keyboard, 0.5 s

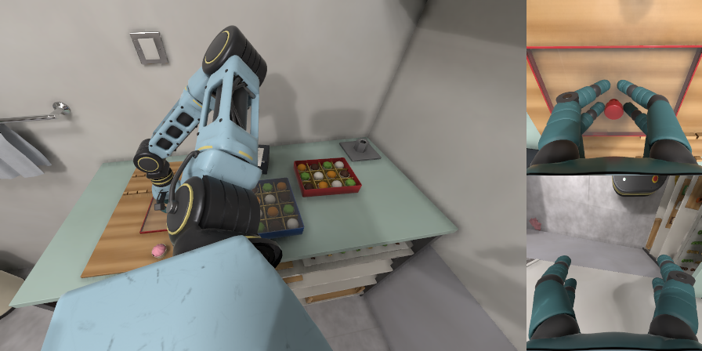R 476 316 -124, 0 100 0, -35 0 94, 112, tips 19 -66 131, 19 66 131, -19 66 131, -19 -66 131. L -281 524 382, 0 100 0, -99 0 -11, 8, tips 19 11 131, 19 -13 131, -19 -22 132, -19 22 131. Base. Head 70 44. Camera 560, 0 70 72, 100 0 0

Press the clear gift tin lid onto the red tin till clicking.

L> x8 thumb 0 -7 -2 index 0 9 -2 middle 0 8 -2 ring 0 -7 -2
